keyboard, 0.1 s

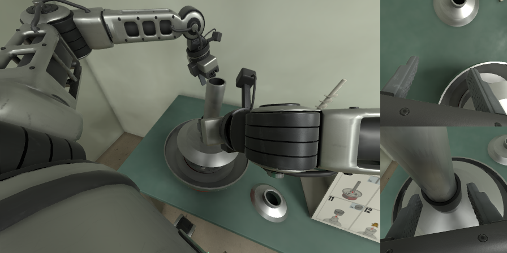R 63 237 244, -14 64 75, 98 0 19, 63. L 72 235 456, 34 92 18, 47 0 -88, 68. Base. Head 35 45. Camera 494, 0 71 71, 100 0 0

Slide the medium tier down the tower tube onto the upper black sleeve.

R> d11 r7 s7 e1 L> d16 f15 w7 i1 e2 l2
